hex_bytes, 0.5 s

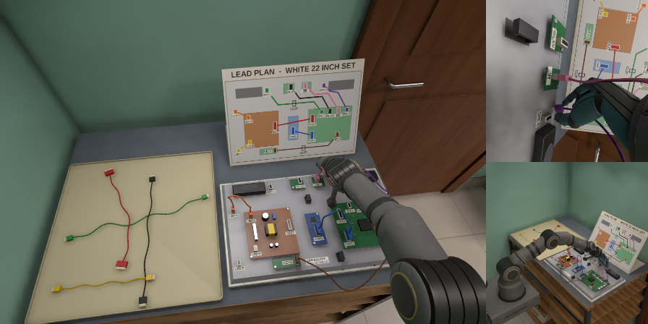R 274 709 482, 58 77 27, -58 15 80, 9, tips 13 25 104, 13 55 105, 5 37 62. Base. Camera 1601, 0 81 59, 100 0 0

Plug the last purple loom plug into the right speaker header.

8037F8806800800800DD6800800800800800800800800800800800800
